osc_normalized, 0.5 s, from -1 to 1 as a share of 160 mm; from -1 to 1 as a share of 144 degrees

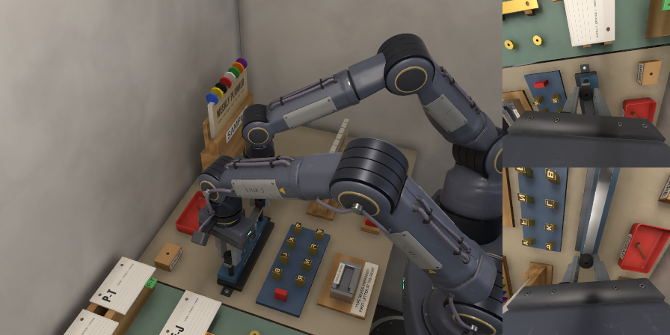R 535 -1 98, 0 0 -100, 97 22 0, 26. L 545 175 98, 0 0 -100, 96 -28 0, 26. Base. Camera 247 808 962, 27 -70 -66, -94 -33 -3

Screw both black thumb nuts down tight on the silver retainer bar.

[-0.002, 0.000, 0.001, 0.000, 0.000, -0.077, 1.00, 0.000, 0.000, 0.000, 0.000, 0.001, -0.078, 1.00, 0.000, 0.000, 0.000]
